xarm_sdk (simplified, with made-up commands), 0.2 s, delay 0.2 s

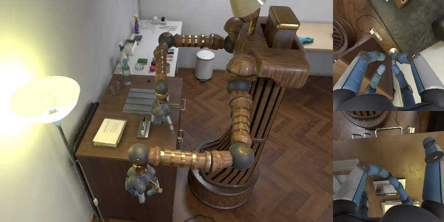R 500 229 935, 0 0 -100, 74 68 0, 10, tips 0 -14 163, 122 0 174, 0 15 164, -123 0 174. L 502 780 1017, 0 0 -100, -17 99 0, 33, tips 0 26 179, 26 0 179, 0 -26 178, -27 0 179. Base. Camera 311 1361 2062, 10 -74 -67, -99 -14 0
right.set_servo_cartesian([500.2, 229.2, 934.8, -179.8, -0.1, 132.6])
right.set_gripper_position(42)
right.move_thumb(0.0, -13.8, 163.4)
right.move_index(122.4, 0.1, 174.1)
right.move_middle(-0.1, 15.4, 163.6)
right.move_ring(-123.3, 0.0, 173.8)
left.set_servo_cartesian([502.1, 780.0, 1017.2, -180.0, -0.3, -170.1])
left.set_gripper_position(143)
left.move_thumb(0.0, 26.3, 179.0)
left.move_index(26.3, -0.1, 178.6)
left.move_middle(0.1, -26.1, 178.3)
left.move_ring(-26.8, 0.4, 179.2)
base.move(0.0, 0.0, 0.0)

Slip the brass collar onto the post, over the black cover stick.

right.set_servo_cartesian([587.0, 261.4, 953.5, -180.0, 0.1, 128.4])
right.set_gripper_position(0)
right.move_thumb(0.0, -10.2, 160.1)
right.move_index(122.1, 0.1, 174.3)
right.move_middle(-0.1, 8.8, 159.3)
right.move_ring(-122.9, 0.0, 174.0)
left.set_servo_cartesian([502.3, 780.3, 1017.6, -180.0, -0.3, -170.1])
left.move_thumb(0.0, 26.2, 179.0)
left.move_index(26.4, 0.0, 178.6)
left.move_middle(0.0, -26.2, 178.3)
left.move_ring(-26.7, 0.4, 179.2)
base.move(-0.1, 0.0, 0.0)
